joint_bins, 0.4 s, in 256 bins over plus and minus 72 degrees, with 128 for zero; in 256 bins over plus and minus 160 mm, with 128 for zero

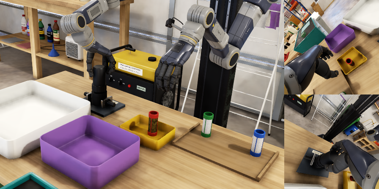R joints 28 76 -90 37 99 -112 -152, 506 -279 949, 0 1 -100, -96 30 1, 54, tips 15 13 124, 21 81 126, 4 81 126, -12 82 122, -28 83 110. L joints -27 38 16 88 -8 -87 -5, 576 59 1008, 0 -1 -100, -97 23 0, 56, tips 15 -11 125, 21 -83 126, 3 -82 126, -13 -83 122, -27 -84 109. Torso joints 661. Base. Camera 1532 510 1429, -79 -45 -41, -51 86 5

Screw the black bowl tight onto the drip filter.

128 128 128 128 128 128 128 95 128 138 128 128 118 128 128 119 128 128 118 128 128 120 128 128 128 128 128 128 128 128 150 128 128 128 128 128 128 128 128 128 128 128 128 128 128 128 128 128 128 128
